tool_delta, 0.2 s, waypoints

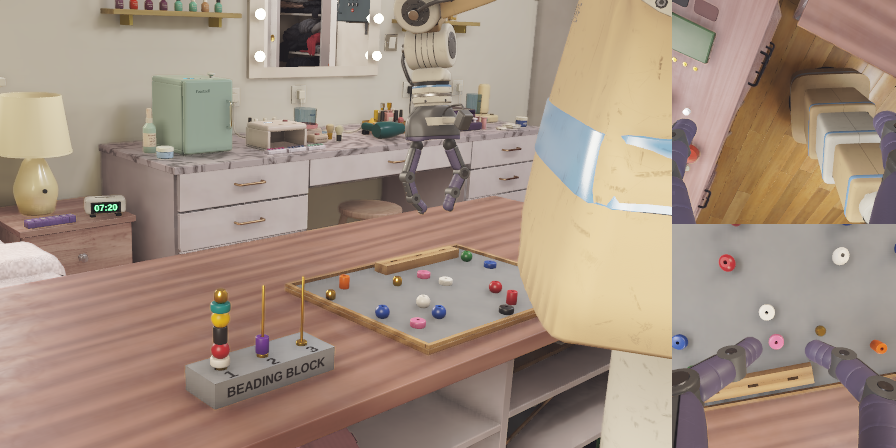R 162 270 1208, 8 99 -15, -89 0 -46, 31, tips 0 -24 146, 0 23 147. L -258 102 444, 0 100 0, 35 0 94, 126, tips 0 75 146, 0 -74 147. Base. Camera 410, 1 25 97, 100 -4 0

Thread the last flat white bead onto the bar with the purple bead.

R494484543501501495501t500500500i500501500 L500500500500500500500 B500500500
